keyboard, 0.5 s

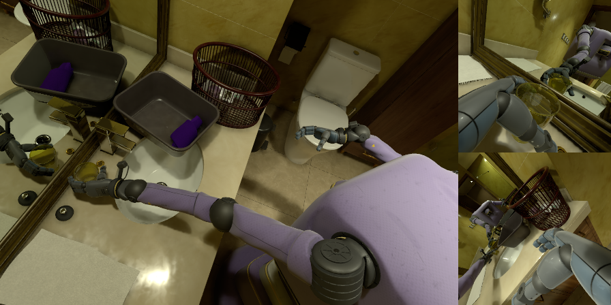R 492 748 589, -77 19 -61, -52 36 77, 83, tips 17 -11 104, 26 92 107, 7 92 107. L -270 885 421, -51 50 70, 81 0 59, 83, tips 17 11 104, 26 -92 107, 7 -92 107. Camera 937, 20 82 54, 97 -23 0

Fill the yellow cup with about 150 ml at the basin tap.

L> x14 thumb 0 -10 2 index 0 9 0 middle 0 9 0
